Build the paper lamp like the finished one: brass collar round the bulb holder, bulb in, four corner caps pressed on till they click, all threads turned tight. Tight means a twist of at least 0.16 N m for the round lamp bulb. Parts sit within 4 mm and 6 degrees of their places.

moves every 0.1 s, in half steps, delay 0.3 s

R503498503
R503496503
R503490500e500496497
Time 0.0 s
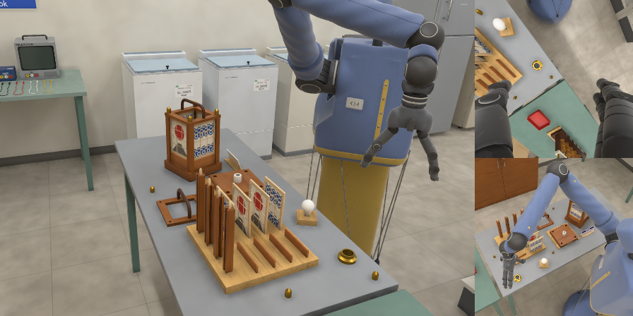C525 R615622506500600500596500471152t500408677i515590678m485590678e534511580

R503480500e502486496
R504472502e502476496
R503464503e499470496
R503456503e500464497
R501450501e501460499
R504446502e503458500
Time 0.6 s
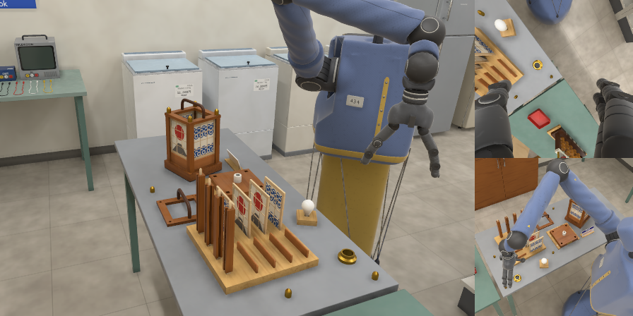C525 R615618506500600500596500471152t500408677i515590678m485590678e534507580

R504452502e501460499
R504456502e500462497
R501458501e499464496
R501456501e499462496
R503454503e499460496
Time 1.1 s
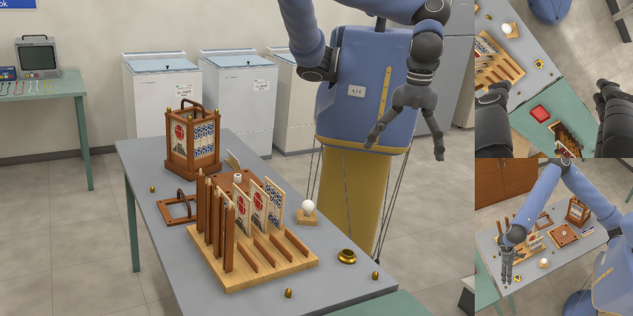C525 R615606506500600500596500471152t500408677i515590678m485590678e535496580

R504454502e502460496
R504456502e502462496
R504458502e500464494
R503456503e499462496
R501452501e500458497
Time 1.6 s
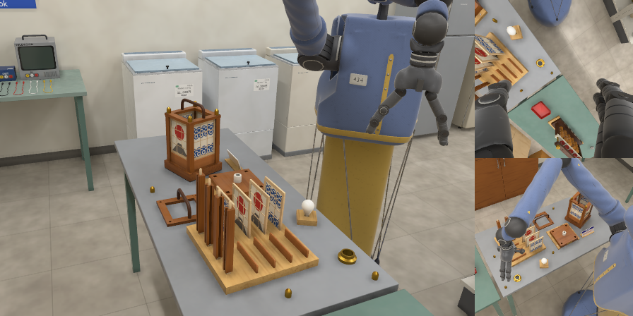C525 R615595506500600500596500471152t500408677i515590678m485590678e534485580

R503454503e500460497
R504454502e502462496
R504456502e502462496
R504454502e500460497
R503458503e499462496
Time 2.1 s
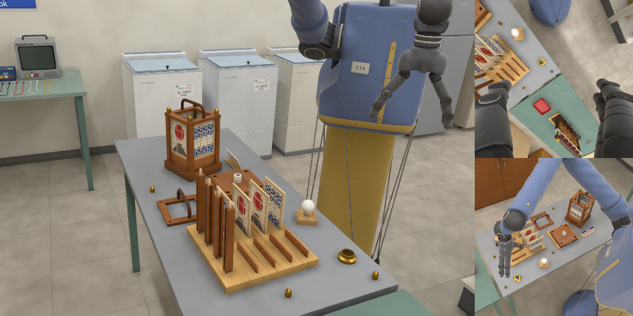C525 R615583506500600500596500471152t500408677i515590678m485590678e534473580

R503456503e499462496
R504456502e502462496
R504454502e502462496
R504456502e500462497
R503458503e500462497
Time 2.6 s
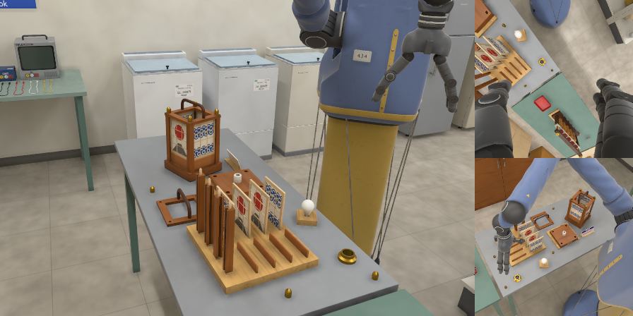C525 R615572506500600500596500471152t500408677i515590678m485590678e534462580

R503458503e500462497
R504458502e499464496
R503458500e500464494
R503456500e500462497
R503456503e500462497
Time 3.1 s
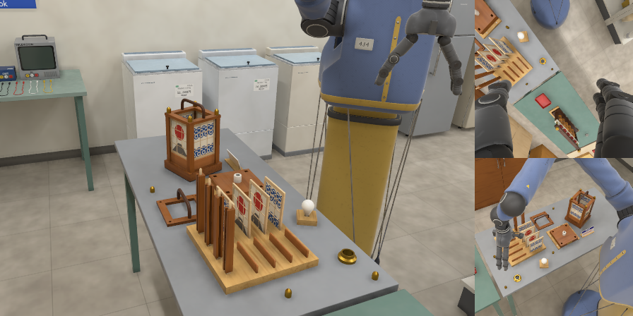C525 R615561506500600500596500471152t500408677i515590678m485590678e534451580

R504462504e500466494
R503470503e497470491
R504480502e499482493
hold
hold
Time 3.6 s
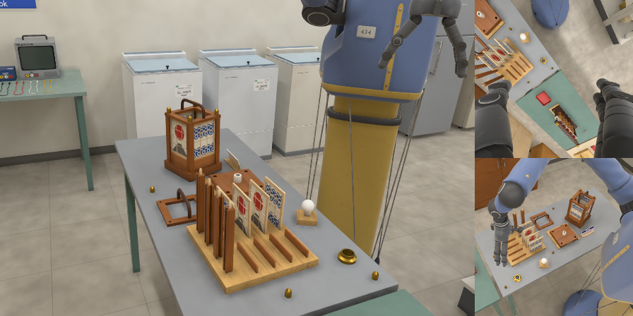C525 R615550506500600500596500471152t500408677i515590678m485590678e534440580

hold
hold
hold
B500501499
B501505493
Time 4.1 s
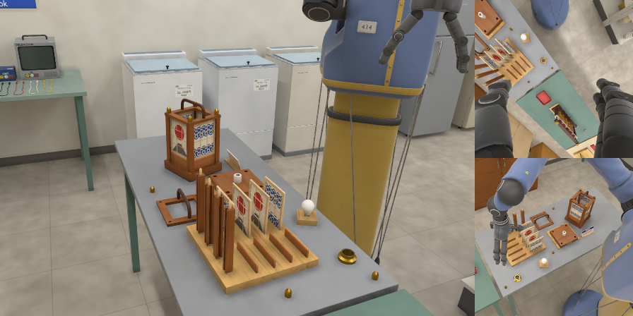C525 R615548506500600500596500471152t500408677i515590678m485590678e534438580

B503512482
B505520470
B507527459
B509533449
B511539440
B512544432
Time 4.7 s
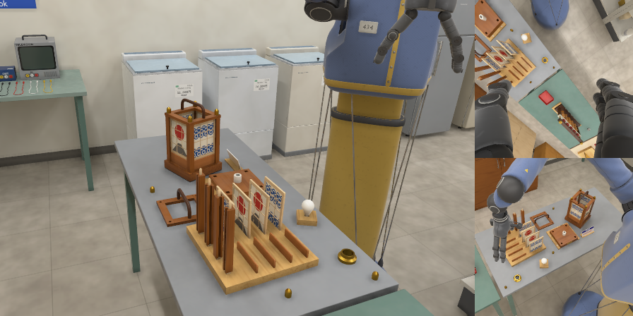C525 R610548506501600500594500466152t500408677i515590678m485590678e534438582

B513548426
B515550423
B515552421
R503498499 B515552420
B515552420
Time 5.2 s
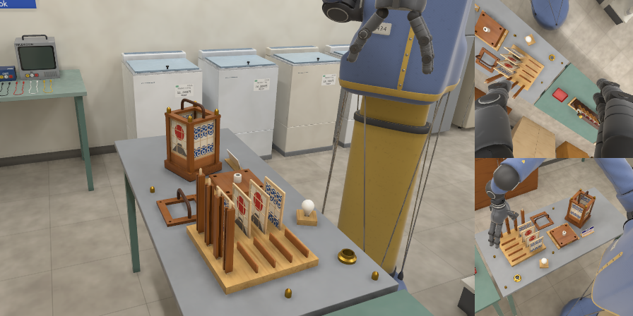C525 R590548504501600500584500446152t500408677i515590678m485590678e533438597

B515550423
B513546428
B512542434
B510537443
B509532452
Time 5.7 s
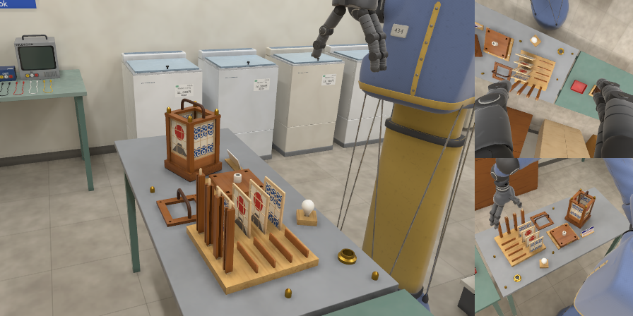C525 R565548509501600500565500424152t500408677i515590678m485590678e536438615

B507525462
B504518473
B502510485
hold
hold
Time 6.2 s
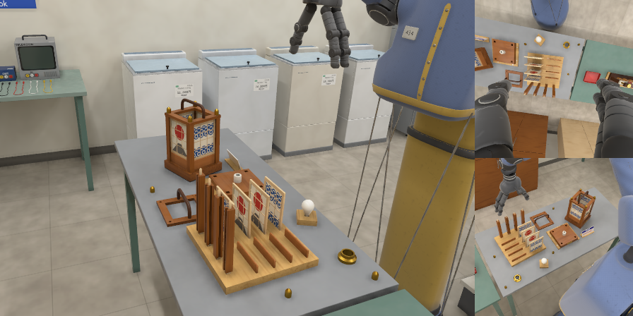C525 R549548517501600500548500412152t500408677i515590678m485590678e541438627

hold
hold
hold
hold
hold
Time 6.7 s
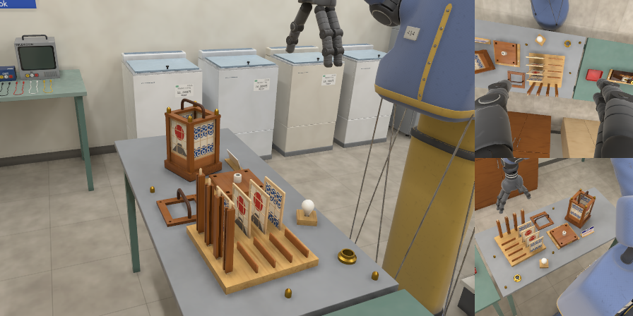C525 R546548519501600500546500411152t500408677i515590678m485590678e542438628

hold
hold
R512522498500498500500t500507500i500493500m500493500
R520546496500496500500t500512500i500488500m500488500
R526564494500494500500t500511500i500489500m500489500
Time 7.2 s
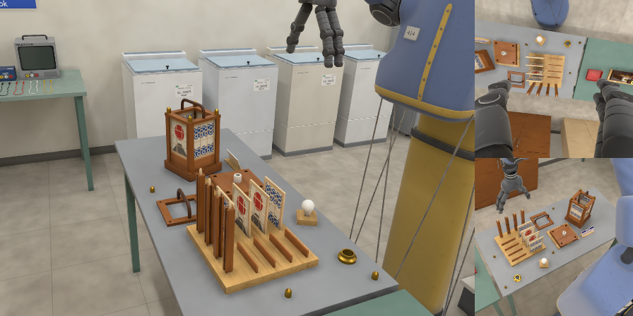C525 R547548518501600500546500411152t500408677i515590678m485590678e543438628

R528566492498492500500t500509499i500490499m500490499e480534482
R530568495498492500500t500507499i500489499m500489499
R528568496500494500500t500506500i500489500m500489500
R528570496500494500500t500506500i500488500m500488500
R528570496498494500500t500507500i500488500m500488500e480542476
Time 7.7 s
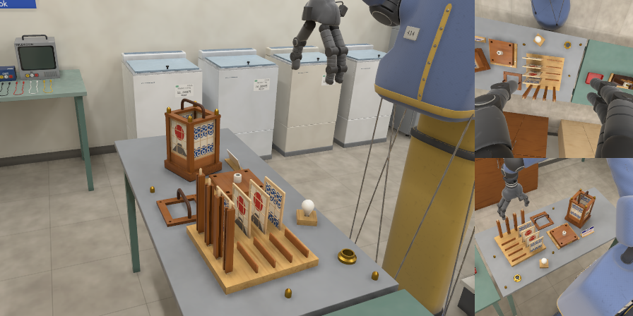C525 R551561518501600500550500413132t500422677i515576678m485576678e539444624

R528570494498492500500t500508500i500488500m500488500e482538478
R528568494498492500500t500508500i500488500m500488500e484540476
R528568494500494500500t500509500i500488500m500488500e484544474
R528568496500494500500t500509500i500488500m500488500e484544474
R528570496498494500500t500510500i500488500m500488500e484544474
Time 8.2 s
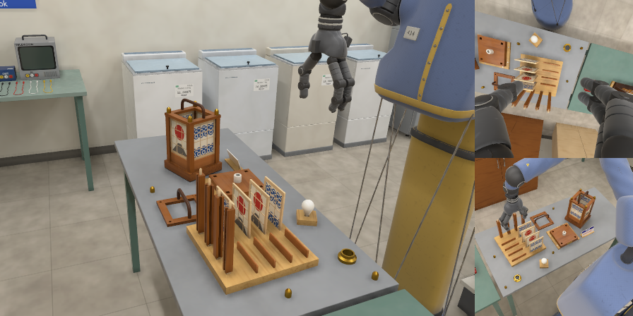C525 R557580517501600499555499417102t500433677i515557678m485557678e535453618

R528570494498494500500t500510500i500488500m500488500e486546474
R528568494498494500500t500510500i500495500m500495500e488548472
R526568496500492500500t500512500i500496500m500496500e488548472
R528568496500492500500t500512500e491548470
R528570494498494500500t500503499i500496499m500496499e493548470
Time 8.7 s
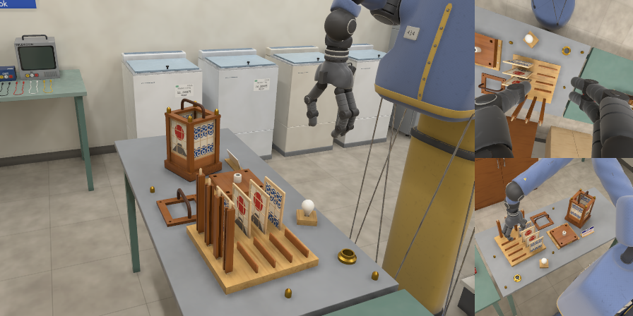C525 R564599516501600499560498420069t500447677i515539678m485539678e532464610

R528570494498494500500t500516496i500485497m500485497e492550472
R528568496500492500500t500503500i500498500m500498500e492550472
R528568496500492500500t500517497i500490498m500490498e495552470
R526568494498494500500t500497502i500507502m500507502e497554470
R526568494498494500500i500507501m500507501e499554470
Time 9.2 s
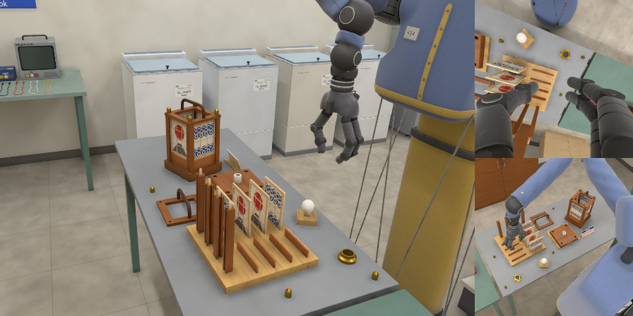C525 R570618515501600498565498424046t500462675i515531677m485531677e530476602

R528570496498494500500e498554472
R526570496498494500500e500554472
R526568494500492500500i500501500m500501500e503554470
R528568494500492500500e502554472
R528568494498494500500e504558472
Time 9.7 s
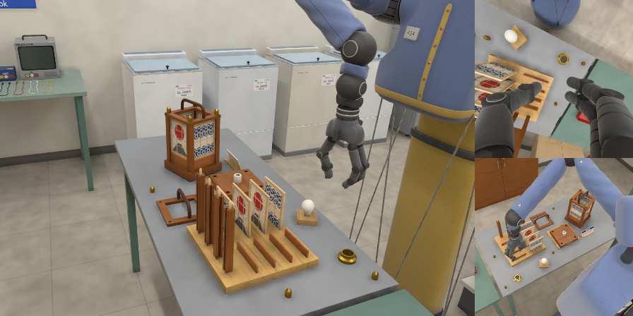C525 R577636514502600498569497428046t500465677i515534678m485534678e530489593

R528570496498494500500e504558474
R526568496498494500500e508556472
R526568496498492500500
R526570496500492500500
R526568494500494500500
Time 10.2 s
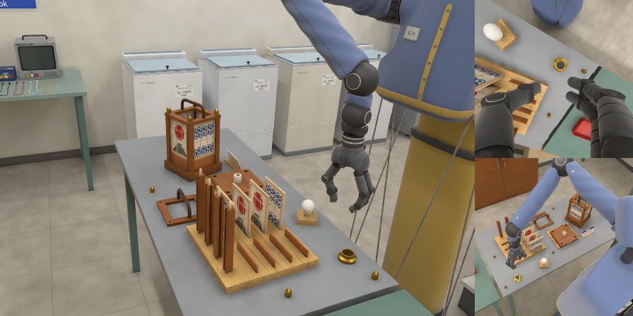C525 R583656512503600498574497433048t500464677i515535678m485535678e531503585

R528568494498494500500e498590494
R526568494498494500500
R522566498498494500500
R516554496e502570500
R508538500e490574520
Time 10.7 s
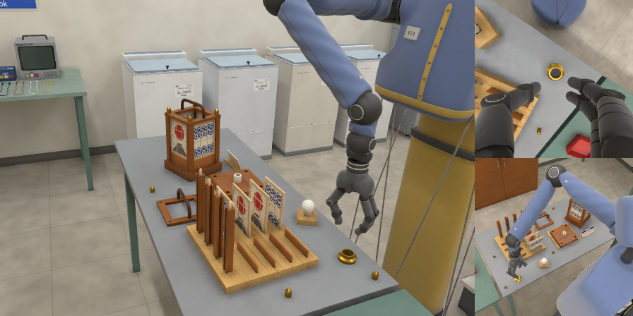C525 R590674511503600498578496438048t500464677i515535678m485535678e533520579

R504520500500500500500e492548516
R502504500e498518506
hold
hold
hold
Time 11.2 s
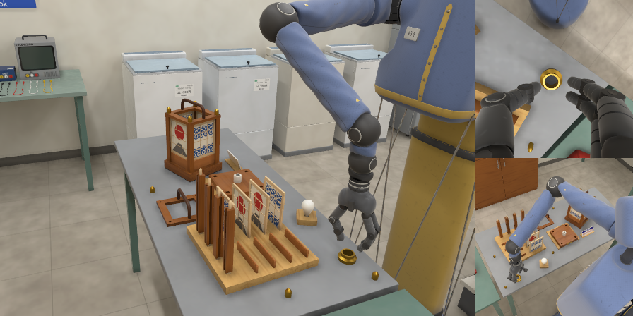C525 R593687511504600497580495440048t500464677i515535678m485535678e533537581

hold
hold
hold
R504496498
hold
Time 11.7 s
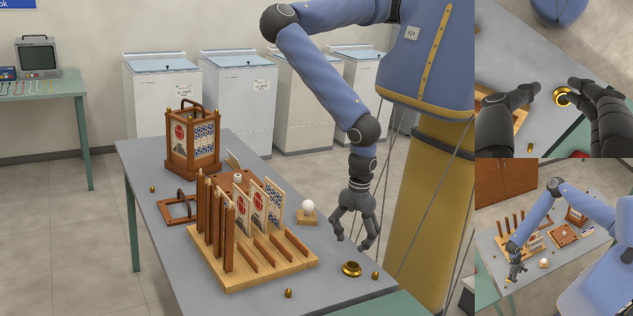C525 R593687511504600497580496440048t500464677i515535678m485535678e533538581

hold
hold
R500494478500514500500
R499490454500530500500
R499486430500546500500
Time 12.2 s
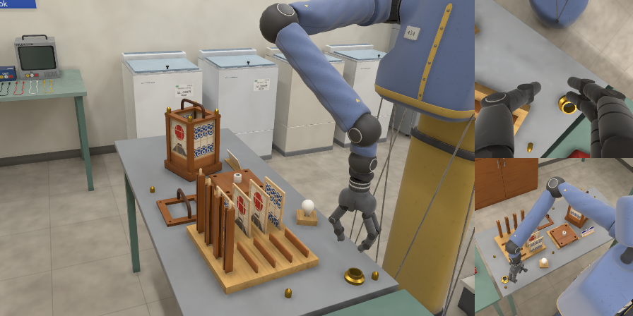C525 R593687511504600497580496440048t500464677i515535678m485535678e533537581

R497484418500554500500e527520468
R497484420500552502500e531520465
R499490432500544502500e526522472
R501506460500528502500e518526484
R500518484498512500500e510522492
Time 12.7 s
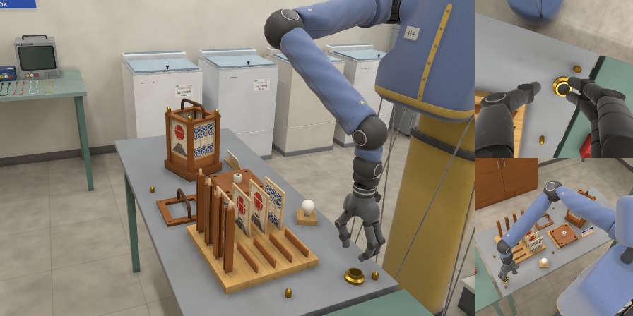C525 R592684496503600497554496416048t500464677i515535678m485535678e537541576

R500514498e502514500
hold
hold
hold
hold
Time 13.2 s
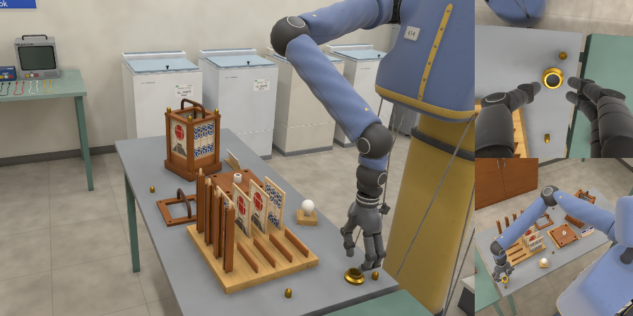C525 R592687488502600496539496408048t500464677i515535678m485535678e541546572

R502514500
R500530502
R500540504
R500538502
R502532500
R502524500
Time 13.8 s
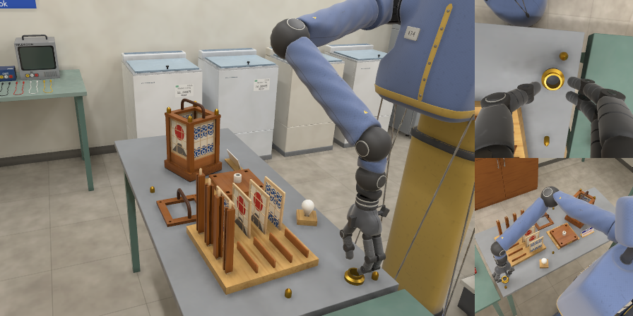C525 R592690488502600496539495408048t500464677i515535678m485535678e541548572

hold
R502502500
Rt500504500i500496500m500496500
Rt500505500i500495500m500495500
hold
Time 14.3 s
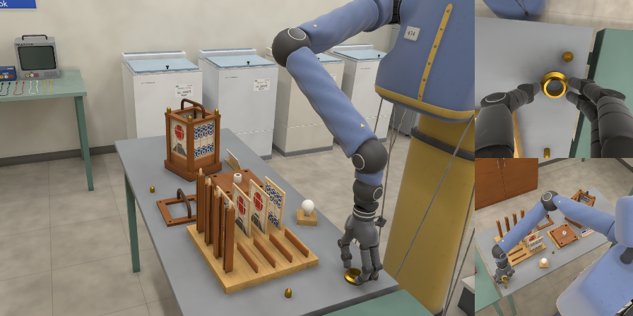C525 R592698489502600496539495408048t500464677i515535678m485535678e543554572

Rt500503499
Rt500509498i500494499m500494499
R502500500t500503500i500498500m500498500
R502504500t500499500i500500501m500500501e502520504
R502508500e500528510
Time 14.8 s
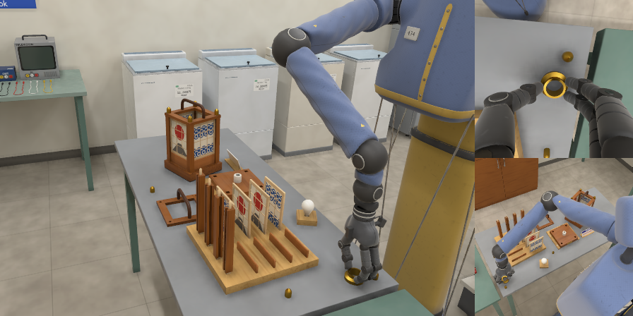C525 R592698489502600496539495408037t500470676i515530678m485530678e543554572

R502510502t500498500e502532508
Rt500502500i500499500m500499500e502526506
Rt500510497i500493498m500493498
R502510500t500517495i500488497m500487497
R502510500t500520493i500486496m500486496
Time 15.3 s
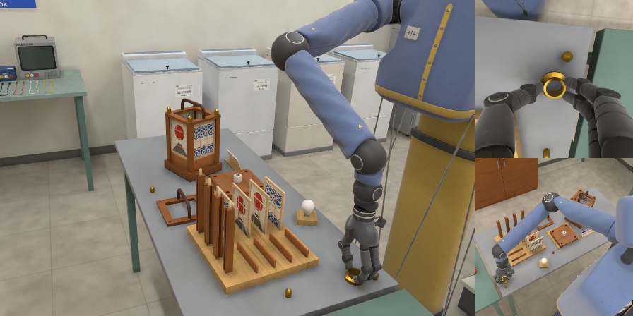C525 R592698488502600495539495408036t500470676i515528678m485528678e542557574

hold
Rt500518494
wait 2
R504504502
R504496502
R504480500
R504456500
R502426502
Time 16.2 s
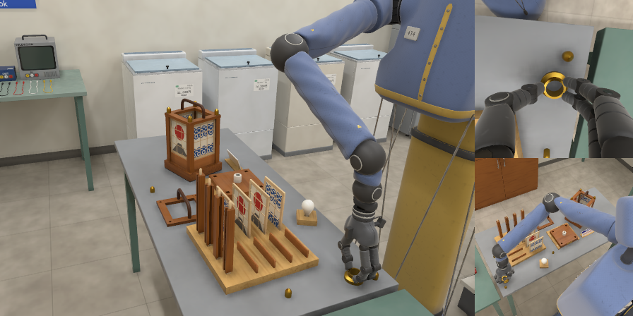C525 R591698489502600495539495408031t500472676i515526677m485526677e542559575

R500402506e482436502
R494394524502502500500
R483398546502504500500
R469428577502508500500
R458460601500512500500e437472589
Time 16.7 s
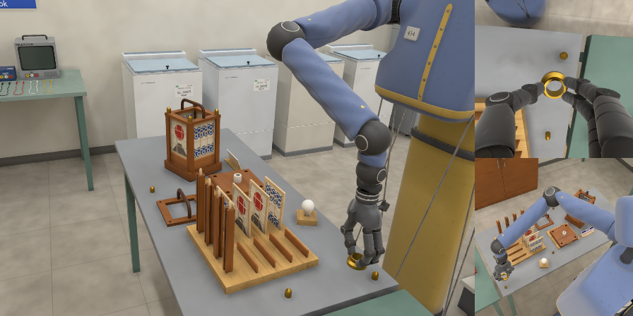C525 R591682489502600495539495408031t500472676i515526677m485526677e539550575

R454484617500512500500e436484601
R452486619502512500500e440486605
R454488617502512498500e446488607
R456488613502512498500e450486611
R456488613502512500500e456492613
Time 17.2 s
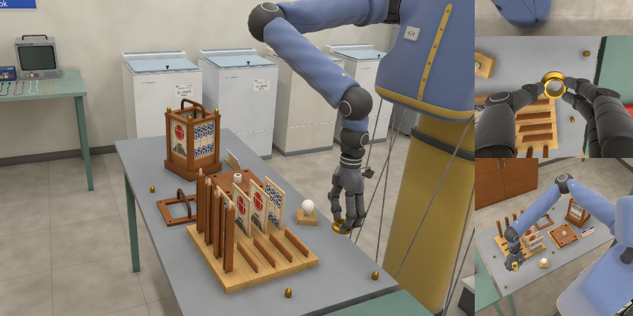C525 R581669513501600495531495405031t500472676i515526677m485526677e524539594

R454488613502512500500e460486617
R452488613502512500500e466486619
R446486611502512500500e470484628
R442486605502512500500e476482628
R434486601502512500500e482482632
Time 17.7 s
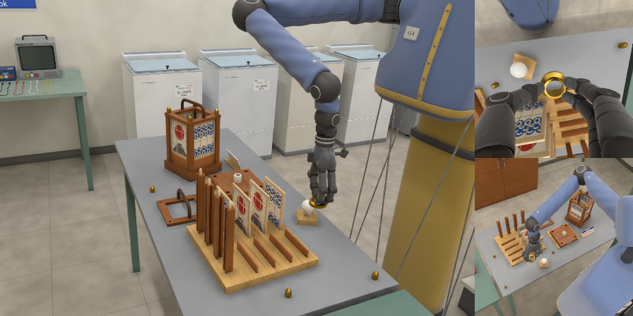C525 R568666544501600495520495402031t500472676i515526677m485526677e511535624

R428488597502512500500e488480632
R424486595502512500500
R420484589500512500500
R416486589500512500500
R414486589502512500500e512480620
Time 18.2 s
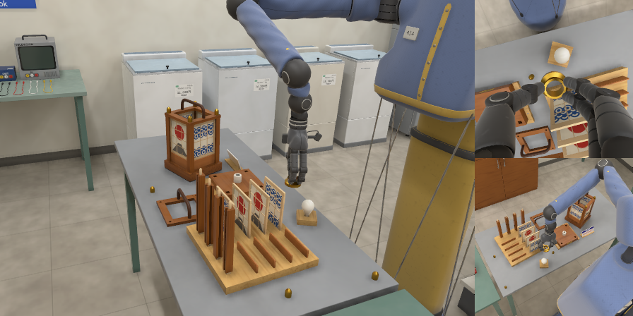C525 R548663574500600495508495400031t500472676i515526677m485526677e506529665

R417486587502512502500e516478606
R415486583500512502500e522482606
R415488585500512500500e526488602
R415490587502512500500e528488598
R423498583502512502500e527496580
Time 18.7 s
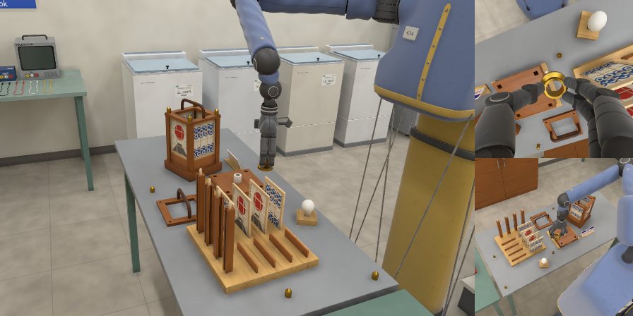C525 R528661596500600496498496400031t500472676i515526677m485526677e508525691

R443526561500510502500e517514550
R465556533e508530522
R486570512
R498562502
R504548498
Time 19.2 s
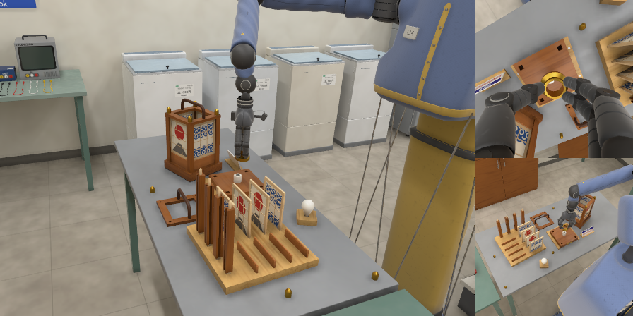C525 R508664615500600495488495401031t500472676i515526677m485526677e515524713

R504532500
R504514500
hold
hold
hold
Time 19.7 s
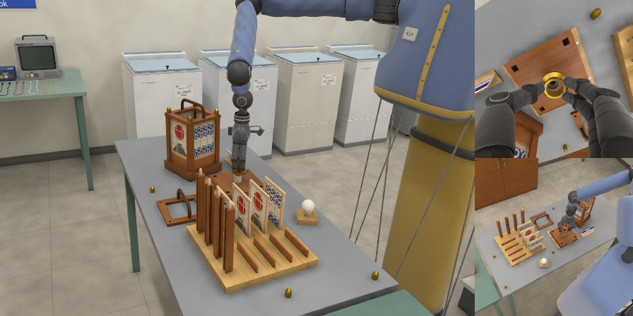C525 R507678616500600496489496401031t500473676i515526677m485526677e514532711

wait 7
R502496500
R500498500
R496500502
R496500502
R496502502
R500504500e500502498
